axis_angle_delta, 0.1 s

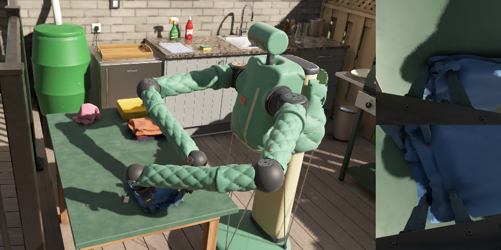R 647 252 820, 37 -14 -92, 0 -99 15, 38. L 762 270 820, -37 -15 -92, -1 -99 17, 35. Base. Camera 1232 1521 1856, -40 -81 -44, -91 41 7

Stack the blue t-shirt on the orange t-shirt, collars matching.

right position: 0.0 -0.4 -0.3; rotation: -0.99 0.11 0.00 1.6; gripper: 3.0
left position: 0.0 -0.3 -0.2; rotation: -0.97 0.25 0.00 1.2; gripper: 2.9
base: 0.0 0.0 0.0
